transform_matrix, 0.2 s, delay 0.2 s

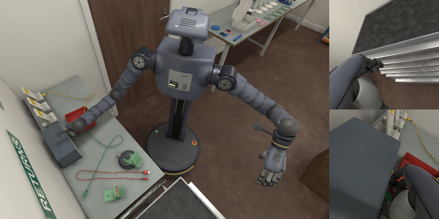R 450 -573 42, 21 -10 -97, -51 -86 -2, 6, tips 16 32 107, 18 61 109, 7 46 62, -10 43 56, -22 42 51. L 431 457 323, 0 0 -100, -100 0 0, 96, tips 15 12 123, 21 -106 124, 4 -106 125, -13 -107 122, -28 -104 102. Base. Camera 839 125 1107, -59 -16 -79, -31 95 4
right matrix: 0.832 -0.514 0.209 0.450 -0.506 -0.857 -0.098 -0.573 0.229 -0.024 -0.973 0.042; gripper: 0.006; thumb: 0.016 0.032 0.107; index: 0.018 0.061 0.109; middle: 0.007 0.046 0.062; ring: -0.010 0.043 0.056; little: -0.022 0.042 0.051
left matrix: 0.000 -1.000 0.001 0.431 -1.000 0.000 -0.001 0.457 0.001 -0.001 -1.000 0.323; gripper: 0.096; thumb: 0.015 0.012 0.123; index: 0.021 -0.106 0.124; middle: 0.004 -0.106 0.125; ring: -0.013 -0.107 0.122; little: -0.028 -0.104 0.102
base: 0.000 0.000 0.000

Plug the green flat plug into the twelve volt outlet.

right matrix: 0.833 -0.510 0.214 0.454 -0.502 -0.860 -0.091 -0.575 0.230 -0.031 -0.973 0.043; gripper: 0.000; thumb: 0.021 0.054 0.094; index: 0.023 0.038 0.093; ring: -0.011 0.043 0.056; little: -0.021 0.042 0.051
left matrix: 0.000 -1.000 -0.001 0.432 -1.000 0.000 0.000 0.456 0.000 0.001 -1.000 0.322
